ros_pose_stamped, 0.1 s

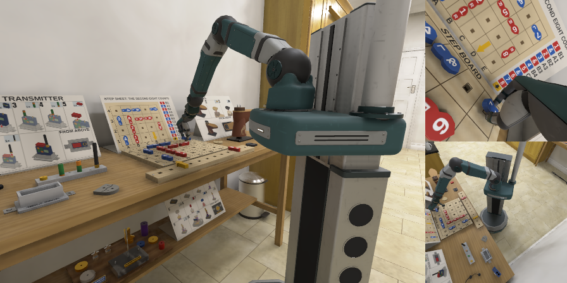R 385 -577 24, -16 -16 -97, 72 -69 -1, 6, tips 15 32 124, 16 60 125, 7 45 63. Base. Camera 292 597 250, -5 -98 -21, -100 5 1
pose: {position: {x: 0.3848, y: -0.5773, z: 0.0243}, orientation: {x: 0.914, y: 0.389, z: -0.106, w: 0.040}}
gripper: {position: 0.0057}
thumb: {thumb_x: 0.0153, thumb_y: 0.0318, thumb_z: 0.1238}
index: {index_x: 0.0156, index_y: 0.0601, index_z: 0.1248}
middle: {middle_x: 0.0067, middle_y: 0.0448, middle_z: 0.0626}
base: {forward: 0.0000, left: 0.0000, turn_left: 0.000}

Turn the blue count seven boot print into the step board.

pose: {position: {x: 0.3866, y: -0.5760, z: 0.0201}, orientation: {x: 0.915, y: 0.388, z: -0.107, w: 0.040}}
gripper: {position: 0.0000}
thumb: {thumb_x: 0.0160, thumb_y: 0.0411, thumb_z: 0.1213}
index: {index_x: 0.0167, index_y: 0.0514, index_z: 0.1220}
middle: {middle_x: 0.0067, middle_y: 0.0449, middle_z: 0.0625}
